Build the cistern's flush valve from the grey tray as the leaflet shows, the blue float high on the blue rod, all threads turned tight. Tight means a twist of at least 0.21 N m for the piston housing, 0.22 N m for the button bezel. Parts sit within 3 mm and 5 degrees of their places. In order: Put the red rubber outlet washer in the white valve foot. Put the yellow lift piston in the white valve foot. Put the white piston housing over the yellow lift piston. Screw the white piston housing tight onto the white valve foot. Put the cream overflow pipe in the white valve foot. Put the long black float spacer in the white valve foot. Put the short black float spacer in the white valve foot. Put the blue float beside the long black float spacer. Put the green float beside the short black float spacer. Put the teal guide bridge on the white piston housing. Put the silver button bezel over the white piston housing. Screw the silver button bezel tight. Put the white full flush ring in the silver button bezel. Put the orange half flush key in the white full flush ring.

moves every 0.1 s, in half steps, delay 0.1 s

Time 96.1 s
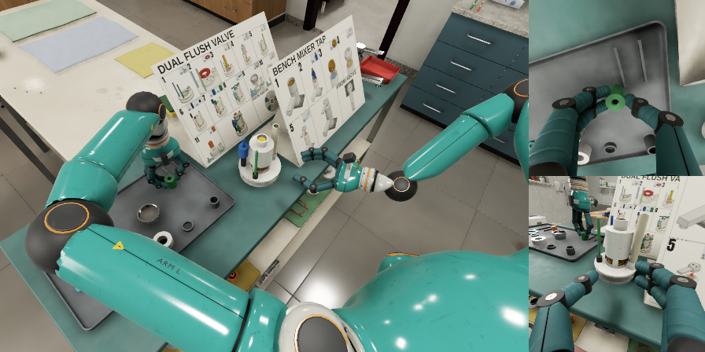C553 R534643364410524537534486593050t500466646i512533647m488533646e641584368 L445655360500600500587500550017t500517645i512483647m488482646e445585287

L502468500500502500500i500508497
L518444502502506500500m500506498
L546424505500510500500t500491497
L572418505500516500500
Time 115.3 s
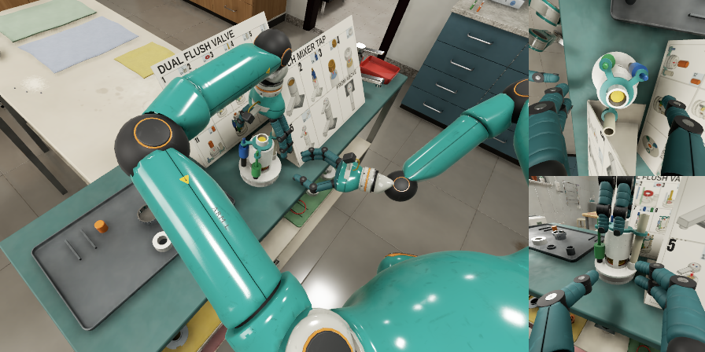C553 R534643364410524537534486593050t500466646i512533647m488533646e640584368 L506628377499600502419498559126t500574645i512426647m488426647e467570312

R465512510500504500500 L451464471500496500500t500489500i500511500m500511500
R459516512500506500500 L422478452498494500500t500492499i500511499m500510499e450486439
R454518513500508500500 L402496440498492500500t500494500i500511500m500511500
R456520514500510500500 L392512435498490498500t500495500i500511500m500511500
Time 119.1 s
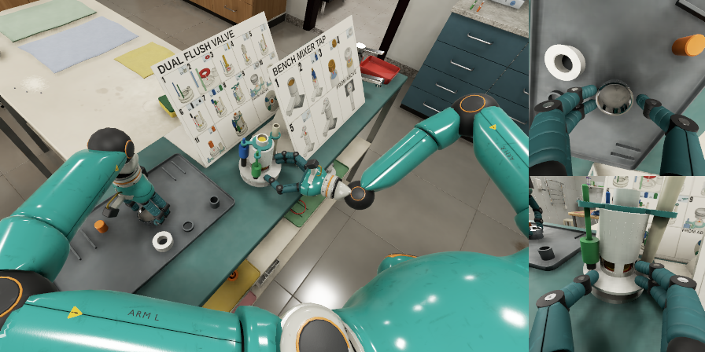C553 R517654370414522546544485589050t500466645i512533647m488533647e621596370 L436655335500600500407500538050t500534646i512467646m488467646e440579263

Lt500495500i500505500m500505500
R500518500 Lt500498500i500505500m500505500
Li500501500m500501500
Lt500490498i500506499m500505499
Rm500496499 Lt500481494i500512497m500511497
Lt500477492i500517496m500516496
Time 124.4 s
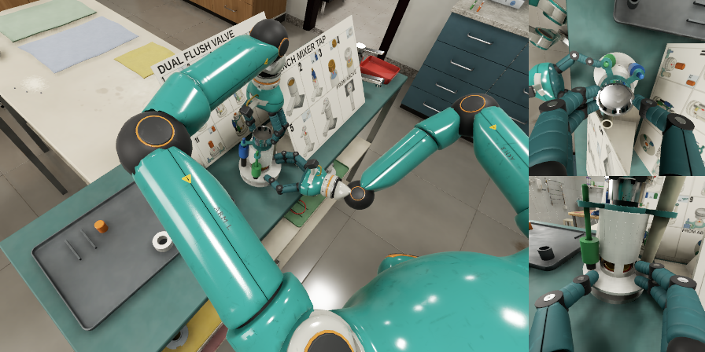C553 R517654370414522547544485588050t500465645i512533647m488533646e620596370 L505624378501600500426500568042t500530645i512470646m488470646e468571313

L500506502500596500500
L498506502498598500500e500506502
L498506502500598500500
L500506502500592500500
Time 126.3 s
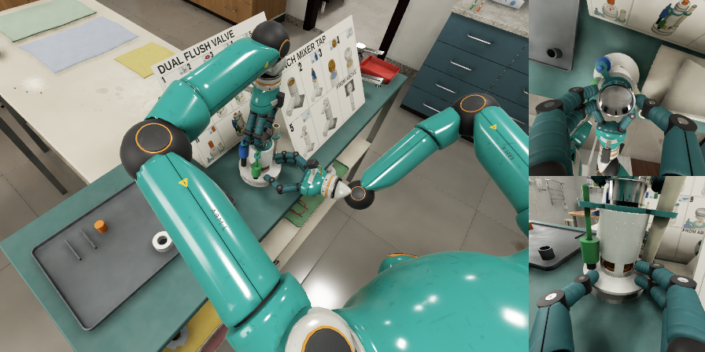C553 R517654370414522546544485589050t500466646i512533647m488533647e621596369 L505625378500600500544500590050t500534645i512466646m488466646e467574314

L498488502t500501500
L500476502t500501500
L500474502t500501500
L500478502
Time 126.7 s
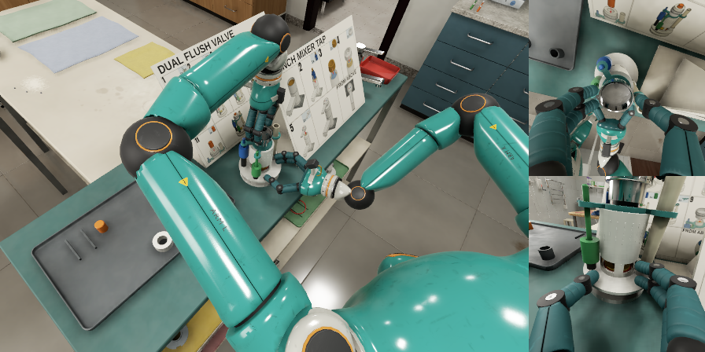C553 R517654370414522546544485589050t500466646i512533647m488533647e621596369 L505621378500600500544500590051t500535645i512466646m488466646e468573314

Rt500499500 L500486502
hold
L498502502
hold
Lt500496500i500504500m500504500
Lt500493500i500506500m500506500
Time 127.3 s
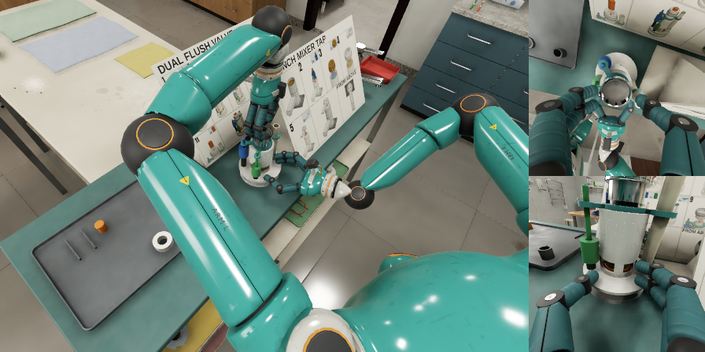C553 R517654370414522546544485589050t500466645i512533647m488533646e621596369 L505619378500600500544500590051t500535645i512466646m488466646e468572314

Lt500493499i500505500m500505500
Lt500498500i500502500m500502500
Rm500495500 Lt500496500i500504500m500504500
Lm500504500
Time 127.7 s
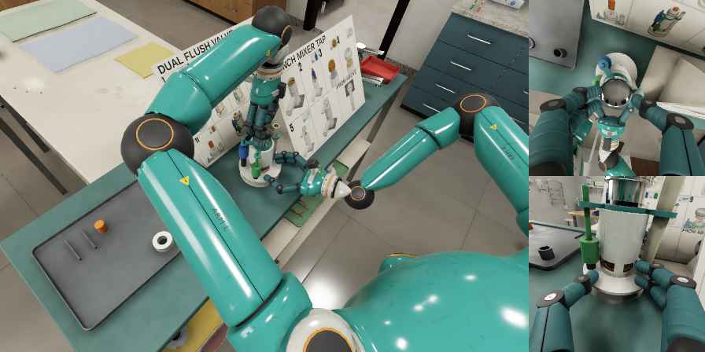C553 R517654370414522546544485589050t500466645i512533647m488533647e621596369 L505619378500600500544500590040t500529645i512472646m488472646e468572314

Li500504500m500504500
Rt500501500 Lt500493498i500505499m500505499
Rt500501500 Lt500484495i500512497m500512497
Rt500501500 Lt500497500i500502500m500502500
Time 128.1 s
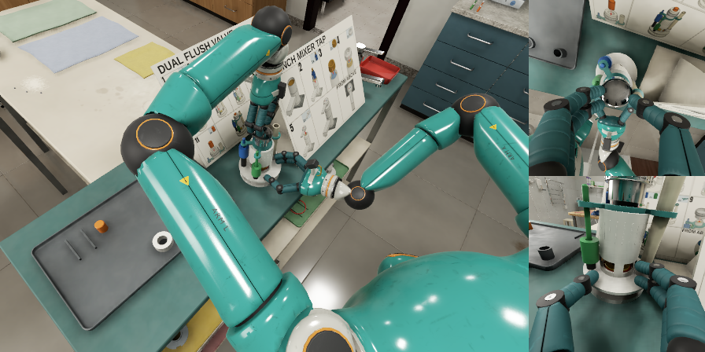C553 R517654370414522546544485589050t500466645i512533647m488533647e620596369 L505619378500600500544500590024t500520643i512479645m488479645e468572314

Rt500501500 Lt500505502i500497501m500497501
Rt500500499 L498504502498500502500t500509503
Rt500501500m500495499 L498508502496500504500i500497501m500497501
Rt500500501 L498512502
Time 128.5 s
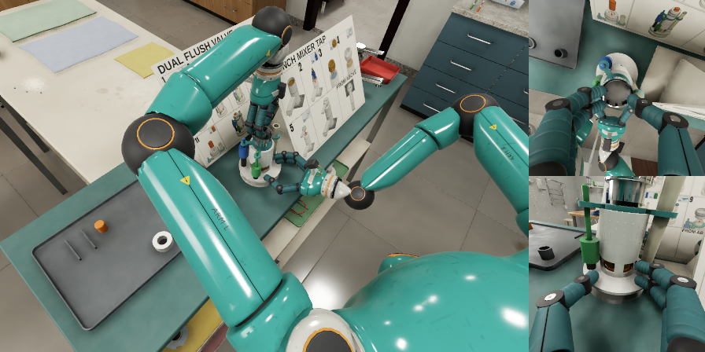C553 R517654370414522547544485588050t500466645i512533647m488533647e620596369 L505620378499600499544502590030t500524645i512476646m488476646e469572315

L500516502498504500500
L498514502500526500500
L500508502500554500500
Rt500499500 L500508502500580500500e498504502
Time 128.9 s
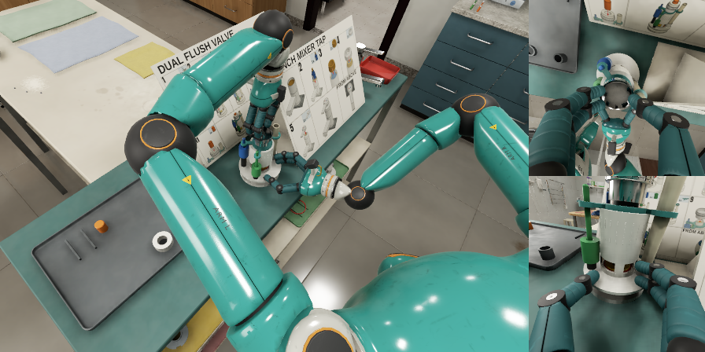C553 R517654370414522546544485589049t500466646i512533647m488533647e620596369 L505621377498600498561502579031t500525645i512476646m488477646e469573315

L500508502498598500500e498504500
L498508502500606500500e494506499
L498508502500608498500t500501500m500499501
Rt500499500 L498508502498608498500i500500501
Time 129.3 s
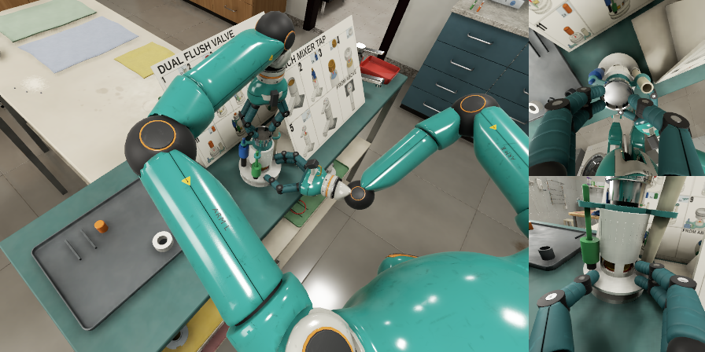C553 R517654370414522546544485589049t500466646i512533647m488533646e621596370 L505621377497600500599502517031t500525645i512476646m488477646e468574315

L500508502498608500500
L500508502500608500500m500498501
L500508500500608500500
Rt500499500 L498508500498608498500e492506495
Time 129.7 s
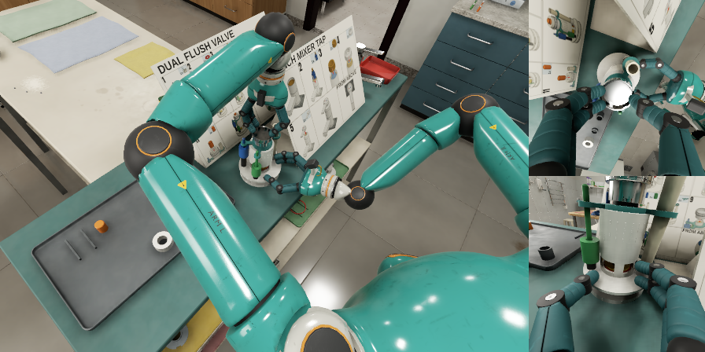C553 R517654370414522546544485589049t500466645i512533647m488533646e621596370 L505621377497600502582503442031t500525645i512476647m488477646e467577315

L498508502498608498500m500498501
L498510502498608500500
L498510502498606500500
L500508502498590500500
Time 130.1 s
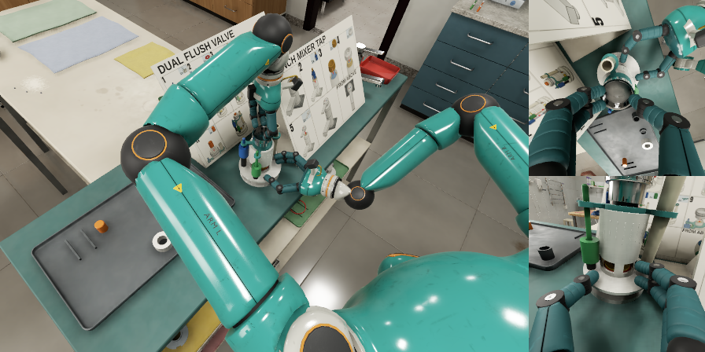C553 R517654370414522546544485589050t500466645i512533647m488533646e620596369 L505621377499600503517503402031t500525645i512476647m488477647e466578315

Rm500496500 L500508502498570500500m500497500
L500500500498540500500
L498494500498512500500
L498492502498478500500m500499500
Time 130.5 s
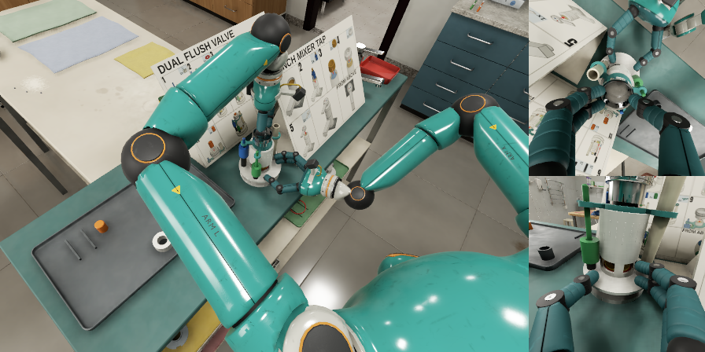C553 R517654370414522546544485589050t500466645i512533647m488533646e620596369 L505621377500600503485503401033t500525645i512476647m488474647e466579315

L500496502500446500500m500501500
L500500502500420500500m500502500
L500502502500402500500e504484498
L500502504500394500500
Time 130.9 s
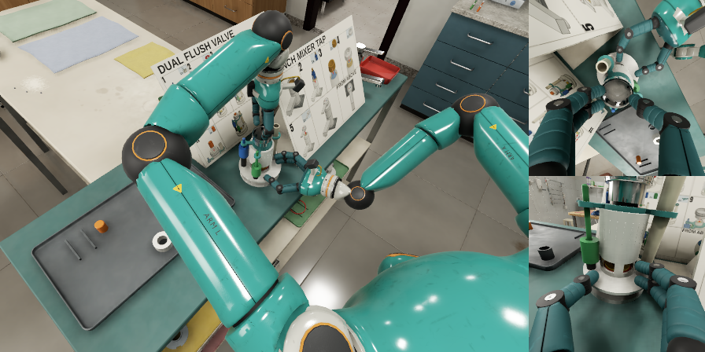C553 R517654370414522546544485589050t500466645i512533647m488533646e620596369 L505620377499600502539503408032t500525645i512476647m488476647e467577315

L500500504500392500500
L500502504500392500500
L500502502500392500500
L498502502500392500500
